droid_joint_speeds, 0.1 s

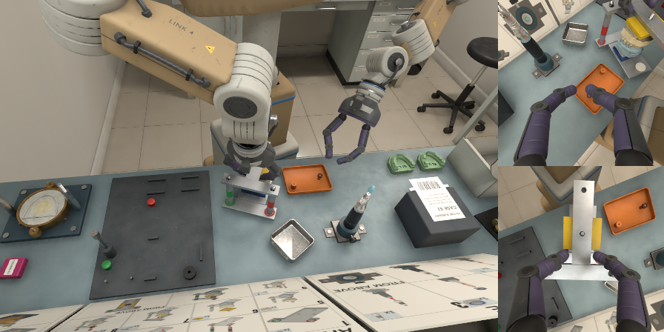R joints 73 26 -103 83 -66 5 98, 331 -178 114, -23 20 -95, 66 75 0, 37, tips 0 -27 146, 0 26 146. L joints 37 30 -78 98 -25 -30 142, 360 31 103, 32 -59 -74, -88 -48 0, 12, tips 0 15 146, 0 -14 147. Torso joints 710. Base. Camera 677 -377 630, -55 30 -78, 44 90 4

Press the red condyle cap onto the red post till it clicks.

[0.08, 0.45, 0.19, 0.73, -0.09, -0.21, 0.40, 0.72, 0.000, 0.010, 0.000, 0.000, 0.000, 0.000, 0.00, 0.00, 0.00, 0.00, 0.00, 0.00, 0.00, 0.90, 0.000, 0.000, 0.000, 0.000, 0.000, 0.000, 0.000, 0.000, 0.000, 0.00]
